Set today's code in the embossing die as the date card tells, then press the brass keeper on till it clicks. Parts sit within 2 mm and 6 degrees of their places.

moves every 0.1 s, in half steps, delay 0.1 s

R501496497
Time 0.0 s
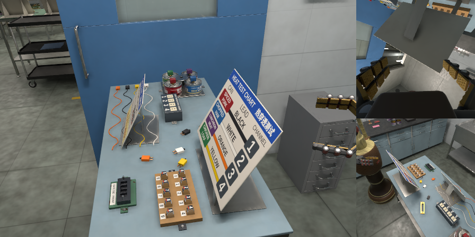C532 R587603402408507539468544416132e644494362

R501496497 B501497501
B502489502
B505477505
B508465507
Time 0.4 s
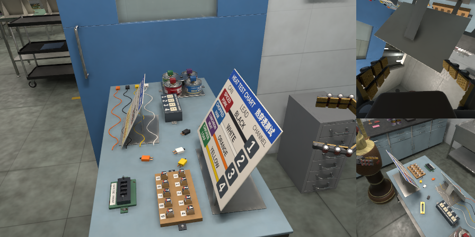C532 R588602403408508539468544416132e645494363

B510454509
B512446511
B514439512
B515435513
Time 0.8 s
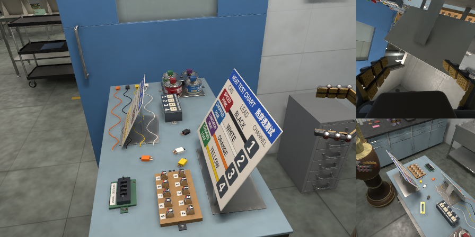C532 R595603420407508537470544415132e653495379

B515434513
B515435513
B514438513
B512444512
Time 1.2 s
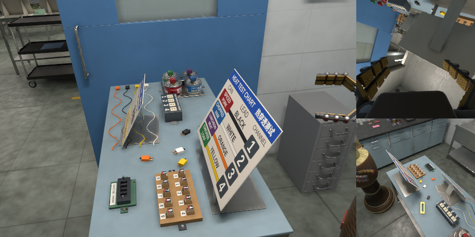C532 R605603442406507533473544414132e663494403

B510452510
R498496492 B508462507
B506473505
B504485503
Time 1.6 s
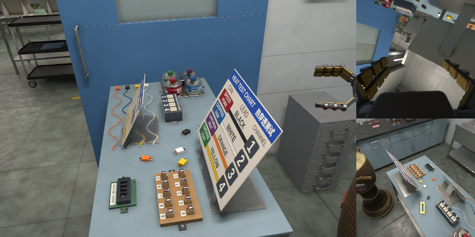C532 R611603458405507531475544414132e671494421

B504492504
B509489508
B517480516
B526469525
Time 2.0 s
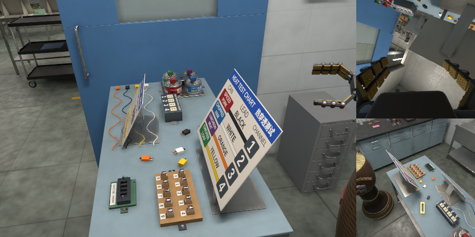C532 R609602460405507529477545413132e671494427

B533461532
B539454537
B542450539
B543449540
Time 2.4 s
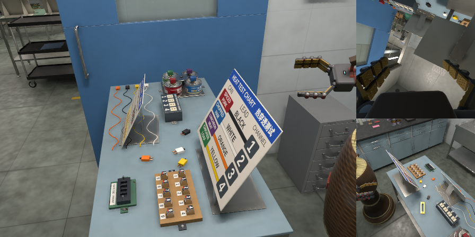C532 R600603479402507520485544411132e665495448

B542451540
B539455537
B533461531
B525470524
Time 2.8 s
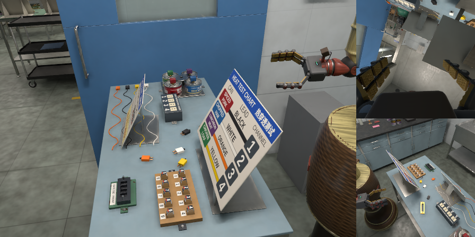C532 R586603497401508510495544410132e654494473

B516480516
B508491507
hold
hold
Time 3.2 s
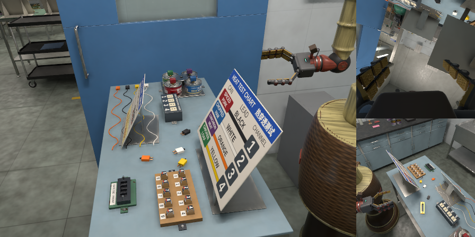C532 R581603503400507506498544410132e648494484

hold
hold
R494486501500498496460
R483466492502496490460
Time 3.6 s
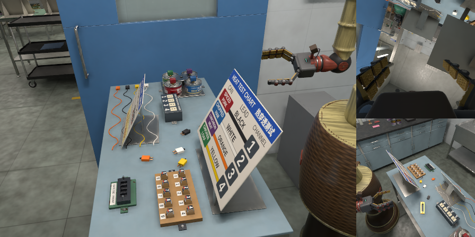C532 R581603503400508506498544410132e648494485

R468440484504490485460
R456424476505486478500
R444412475508482474500
R437408474509480472460
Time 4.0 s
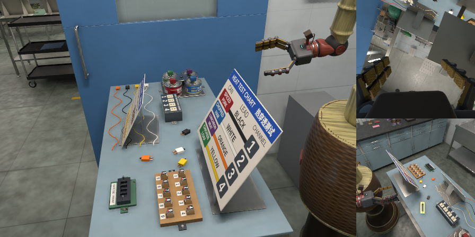C532 R574591500402520499510546412123e643481470

R434410471509478472460
R429414467510476473460
R424424460510476473460
R419434458512474474460
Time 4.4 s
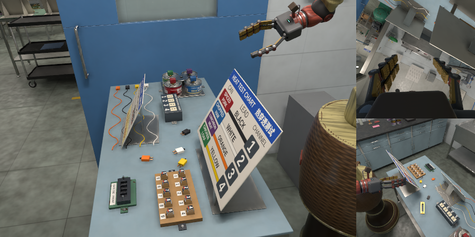C532 R559574495409540487532547418087e638467443

R414448454512472474460
R414462448513472476460
R413484441513472476464
R416502438513472476500
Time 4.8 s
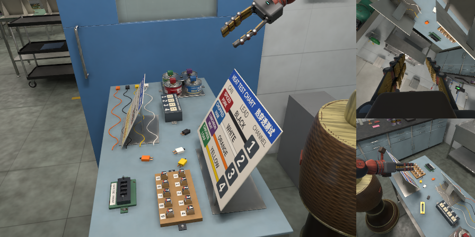C532 R542565485422557476555546430050e638462431

R419524434513472476500
R425542434516472477500
R431558433518474476500
R440568433518474478500
